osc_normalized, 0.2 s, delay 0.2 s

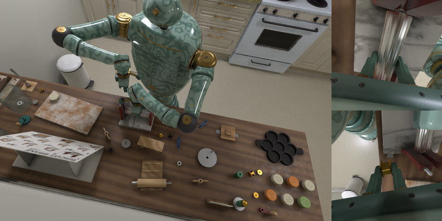R 281 -97 146, 0 -2 -100, 85 53 -1, 21. L 338 30 67, 0 1 -100, -93 -36 0, 39. Base. Camera 727 361 1014, -45 -19 -87, -51 85 8

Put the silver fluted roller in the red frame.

[0.000, 0.000, 0.000, 0.000, 0.000, 0.000, 1.00, 0.000, 0.000, 0.000, 0.000, 0.000, 0.000, 0.09, 0.000, 0.000, 0.000]
